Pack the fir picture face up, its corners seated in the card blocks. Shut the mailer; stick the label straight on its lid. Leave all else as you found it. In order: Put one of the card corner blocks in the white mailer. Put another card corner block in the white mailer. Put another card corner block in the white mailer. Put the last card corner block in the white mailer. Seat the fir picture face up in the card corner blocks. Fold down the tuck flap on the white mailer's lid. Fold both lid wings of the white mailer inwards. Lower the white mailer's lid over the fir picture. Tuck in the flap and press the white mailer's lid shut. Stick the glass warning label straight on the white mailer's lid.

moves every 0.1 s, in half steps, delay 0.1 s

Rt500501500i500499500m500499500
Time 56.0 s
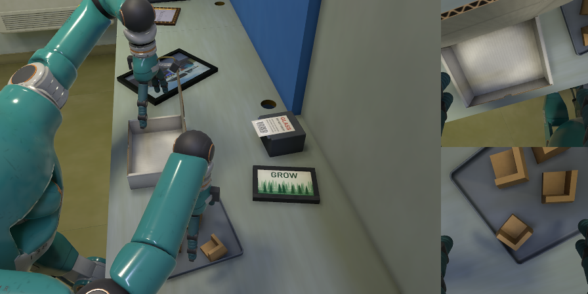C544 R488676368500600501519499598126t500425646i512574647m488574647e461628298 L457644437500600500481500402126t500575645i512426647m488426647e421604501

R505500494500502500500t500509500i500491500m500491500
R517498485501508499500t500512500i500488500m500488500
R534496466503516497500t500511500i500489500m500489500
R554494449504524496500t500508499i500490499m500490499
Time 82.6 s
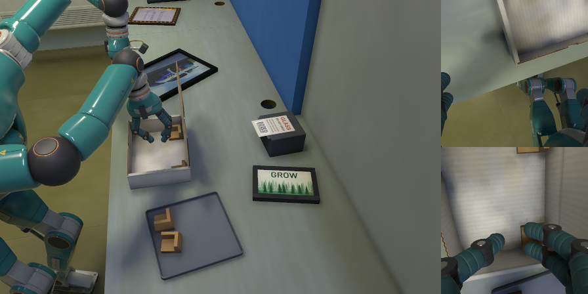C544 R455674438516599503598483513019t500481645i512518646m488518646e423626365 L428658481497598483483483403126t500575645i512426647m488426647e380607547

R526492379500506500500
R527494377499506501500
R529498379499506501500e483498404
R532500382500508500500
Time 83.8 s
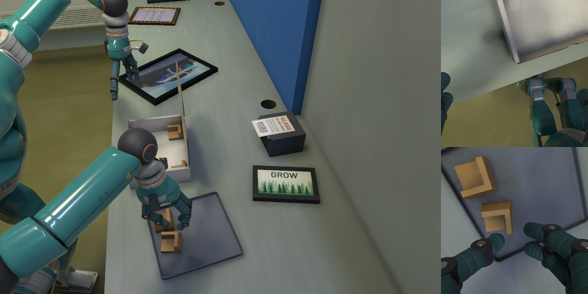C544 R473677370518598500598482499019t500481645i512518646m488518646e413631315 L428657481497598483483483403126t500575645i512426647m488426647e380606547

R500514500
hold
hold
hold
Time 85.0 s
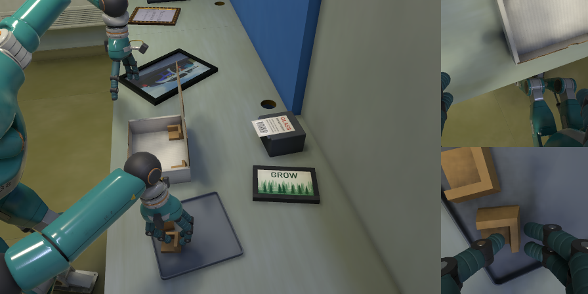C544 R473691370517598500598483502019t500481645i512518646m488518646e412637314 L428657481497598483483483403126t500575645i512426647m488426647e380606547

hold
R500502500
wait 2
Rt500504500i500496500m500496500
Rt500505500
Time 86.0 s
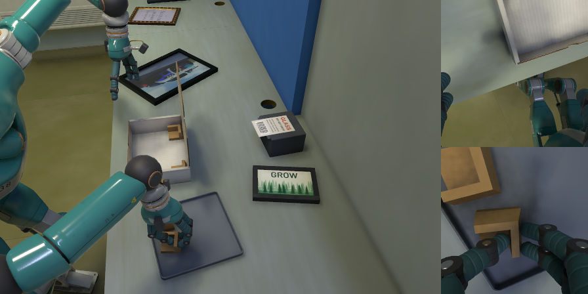C544 R473693370518598501598482502010t500486645i512514646m488513646e411639314 L428657481497598483483483403126t500575645i512426647m488426647e380606547

Rt500500499i500498500m500501500
Rt500503498i500498499m500497499
Rt500507497i500496498m500495498
Rt500509496i500494497m500493497
R499498501
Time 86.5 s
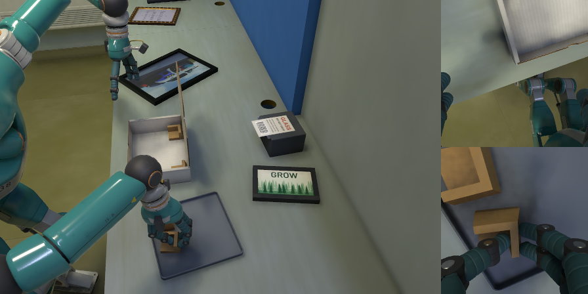C544 R473693370518598501598482502007t500488645i512512646m488512647e411639314 L428657481497598483483483403126t500575645i512426647m488426647e380606547

R500488500t500508497
R500472500i500494498
R497452506500498500500e504466498
R492438514499494501500e507462504
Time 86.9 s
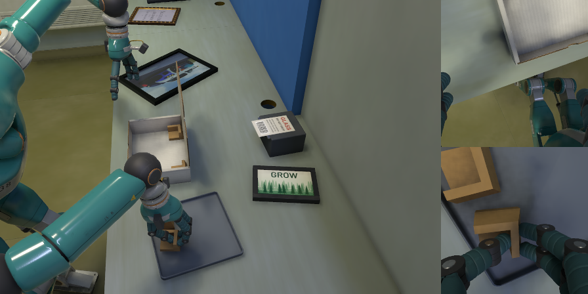C544 R473691370517598501598483502005t500489645i512512646m488511646e412637314 L428657481497598483483483403126t500575645i512426647m488426647e380606547

R480442536499484501500
R468454560499474504500
R457464578499462504500
R449466589499454504500
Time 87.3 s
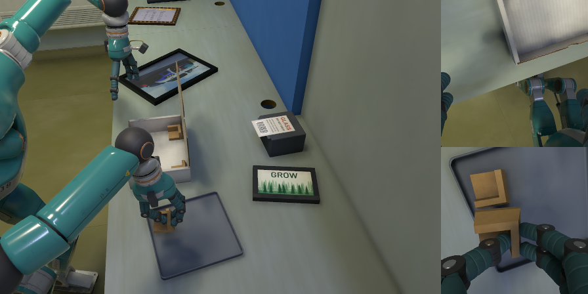C544 R468678377516599502598484513005t500489645i512512646m488511646e414631317 L428657481497598483483483403126t500575645i512426647m488426647e380607547

R445466594499450504500
R445466597499448504500
R452468601499442504500
R457472605499440504500e522478576
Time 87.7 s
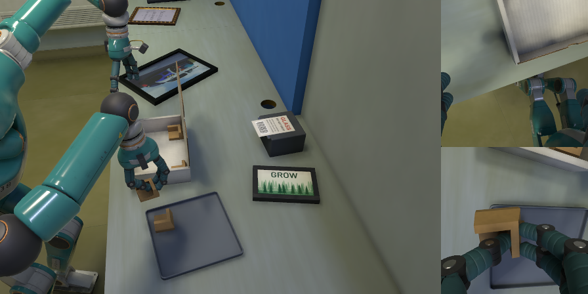C544 R456671398512599506587487548005t500489645i512512646m488511646e418628327 L428657481497598483483483403126t500575645i512426647m488426647e380607547

R465480610502440504500e520482581
R473490614503440503500e516490589
R480500612503440503500
R484506611503442500500
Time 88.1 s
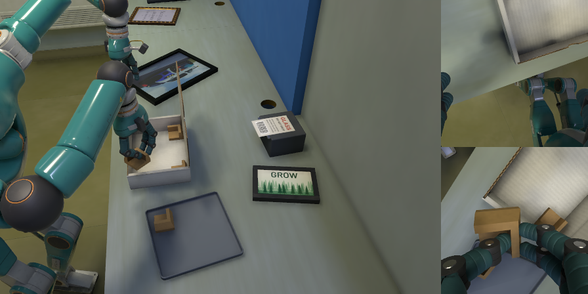C544 R448666421506599510557489581005t500489645i512512646m488511646e423624345 L428658481497599483483483403126t500575645i512426647m488426647e380607547

R485516609504444498500
R488522609507442498500
R489526602507444498500
R489528597507446498500
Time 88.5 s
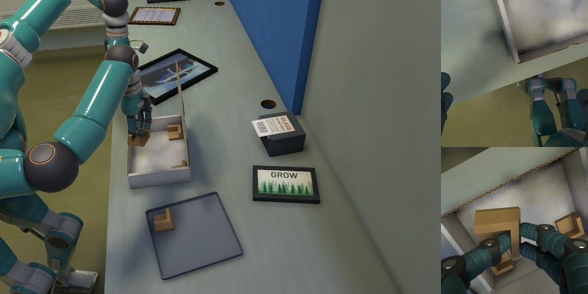C544 R444669445501599514517486598005t500489645i512512646m488511646e422626366 L428657481497598483483483403126t500575645i512426647m488426647e380607547

R491522574504458498500
R494514547503472497500
R498506520503486497500
hold
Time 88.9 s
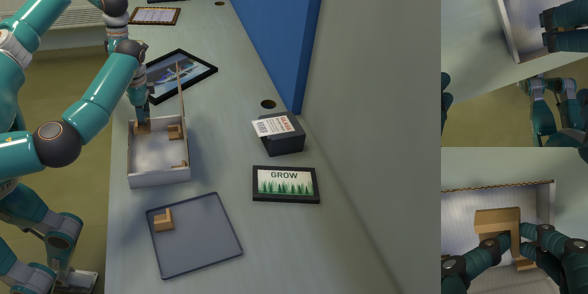C544 R442674462497599516486483598005t500489645i512512646m488511646e418627382 L428657481497598483483483403126t500575645i512426647m488426647e380607547

hold
hold
R500516500
R501534499
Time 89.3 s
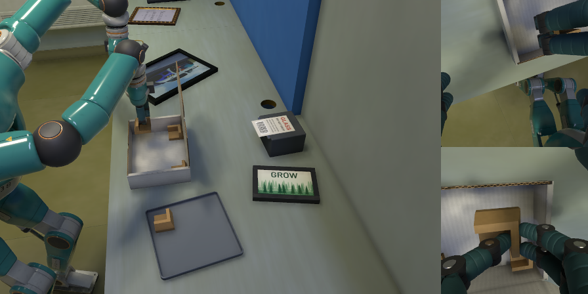C544 R442674462497598517484483597005t500489645i512512646m488511646e418627382 L428657481497598483483483403126t500575645i512426647m488426647e380607547

R501554499e500524497
R503564500500498500500e499528499
R500560500
R500550500
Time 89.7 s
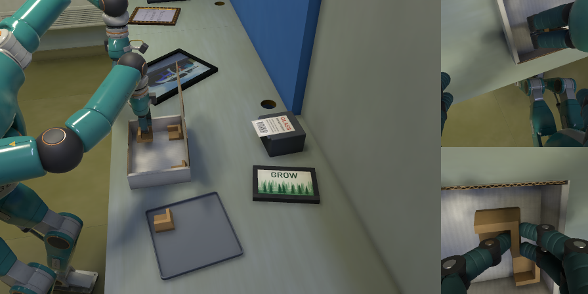C544 R442683462497598517484483597005t500489645i512512646m488511646e418632382 L428657481497598483483483403126t500575645i512426647m488426647e380606547

R500532500
R500520500
R500508500
hold
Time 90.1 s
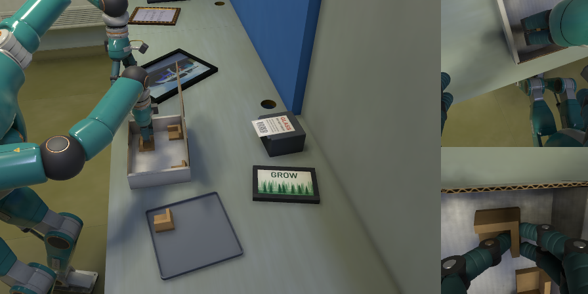C544 R442692462497598517483482597005t500489645i512512646m488511646e418637382 L428657481497598483483483403126t500575645i512426647m488426647e380606547

hold
R501498499t500506498i500495498m500495498
R501496499t500502499i500498499m500498499
R501490499t500499500i500501500m500501500
R501484499t500498500i500502500m500502500
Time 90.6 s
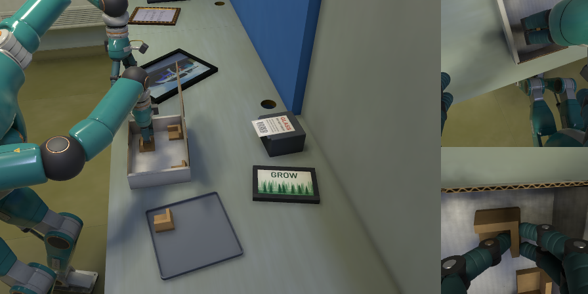C544 R443692462497598517483482597006t500489645i512512646m488511646e418637382 L428657481497598483483483403126t500575645i512426647m488426647e380606547

R504476490497500500500t500497500i500504500m500504500
R511472477494500500500t500496500i500505500m500505500
R517486461493500499500t500495500
R521508451490500499500t500496500
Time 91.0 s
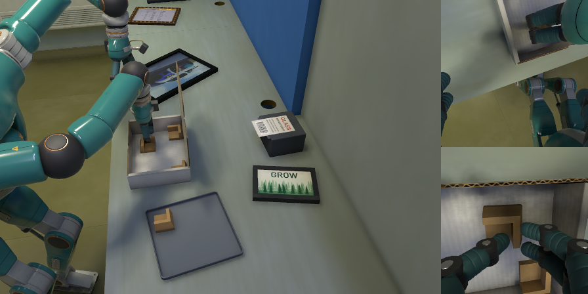C544 R444688460497599515483484597012t500486645i512515646m488515646e419634381 L428657481497598483483483403126t500575645i512426647m488426647e380606547

R514526464493500499500t500497500
R502532489m500501500
R492526509507500501500
R484512520514500502500
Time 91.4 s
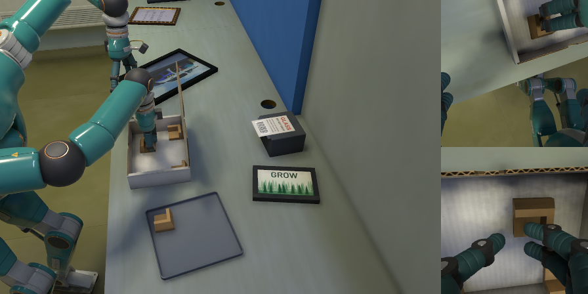C544 R447692452498599511483489598019t500481646i512518646m488517647e420636377 L428657481497598483483483403126t500575645i512426647m488426647e380607547

R480506525517500502500
R477504528520500502500
R477504530521500504500e501516484
R478502529519500504500
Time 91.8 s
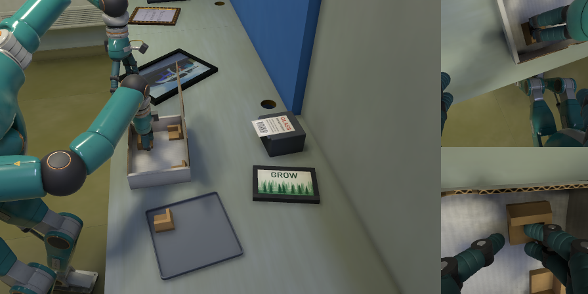C544 R442694458496597523483477596020t500481646i512518646m488518647e420641374 L428657481497598483483483403126t500575645i512426647m488426647e380606547

R481504523516500504500
R485502519511500502500
R493500510507500501500
hold
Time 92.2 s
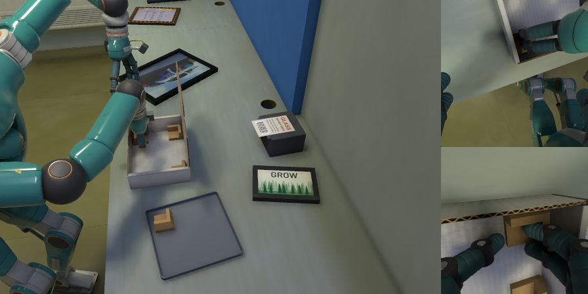C544 R438694463494594534484465592020t500481646i512518646m488518647e419644372 L428657481497598483483483403126t500575645i512426647m488426647e380606547

hold
hold
R503492497496500499500
R505480494493500499500
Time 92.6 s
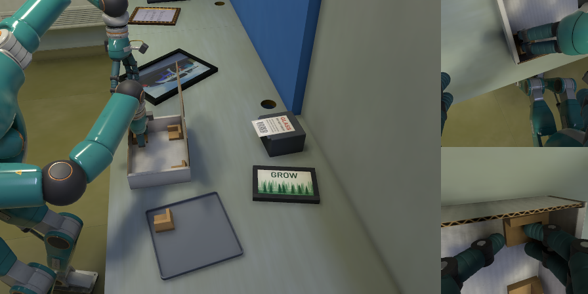C544 R438694464494593535484464592020t500481646i512518646m488518647e419644371 L428657481497598483483483403126t500575645i512426647m488426647e380606547

R510460490486500498500
R514444483480502498500
R519436471477510498500
R523440455479520499500
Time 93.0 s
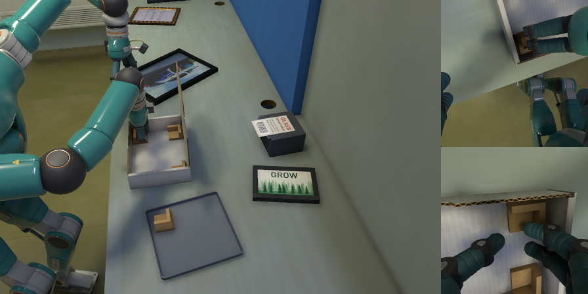C544 R440686461495596526484473595020t500481646i512518646m488518647e420637375 L428657481497598483483483403126t500575645i512426647m488426647e380606547

R528456433484534499500
R531472417487550499500
R535484404492560500500e512486423
R535490401496564502500e509490418
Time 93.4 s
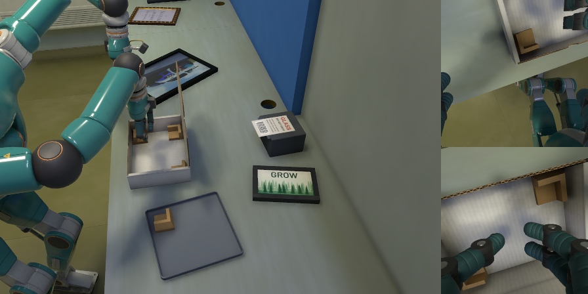C544 R446676447501599514509486599020t500481646i512518646m488518647e422629369 L428657481497598483483483403126t500575645i512426647m488426647e380606547

R534492400497566500500
R534492400499566499500
R535494398499566499500
R535492398500566497500
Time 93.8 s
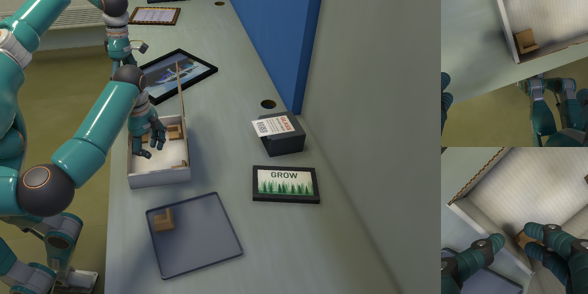C544 R454674426507599510554487583020t500481646i512518646m488518647e423628350 L428657481497598483483483403126t500575645i512426647m488426647e380606547

R534492400501566496500
R532494401501566496500e483494427
R530500410503560497500e484494438
R527510421503550497500
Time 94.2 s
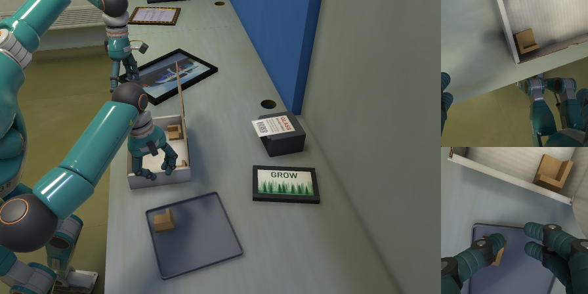C544 R462673404514599506587485547020t500481646i512518646m488518647e420628334 L428658481497598483483483403126t500575645i512426647m488426647e380606547

R520524447503534497500
R512536470501520499500
R504536487499510499500
R501524496
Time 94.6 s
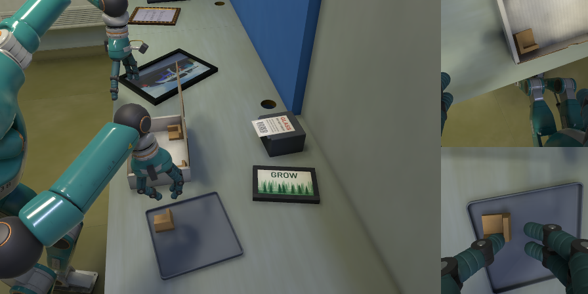C544 R466677391517599504596483521020t500481646i512518646m488518647e418631325 L428657481497598483483483403126t500575645i512426647m488426647e380607547

R500512500500500500500
hold
hold
hold
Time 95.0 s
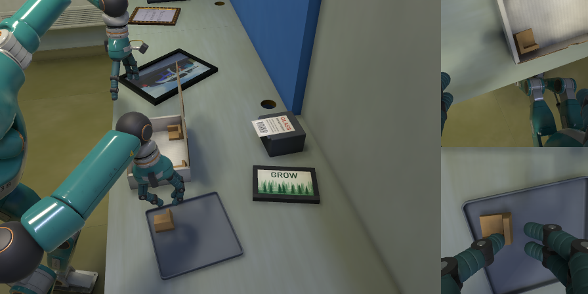C544 R467681391517598504597483519020t500481646i512518646m488518647e417632325 L428657481497598483483483403126t500575645i512426647m488426647e380607547

R499508499
R498518496
R498530490
R497536489
R497538492
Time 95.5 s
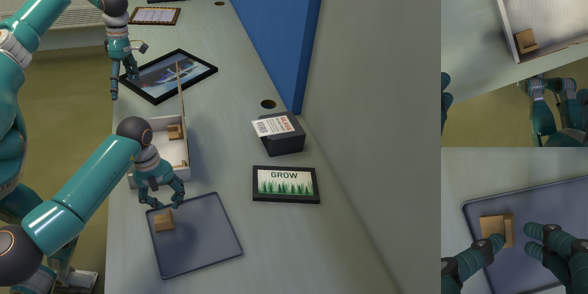C544 R466684390517599504597483520020t500481646i512518646m488518647e417634324 L428657481497598483483483403126t500575645i512426647m488426647e380607547

R498534496
R500526500
R501516501
hold
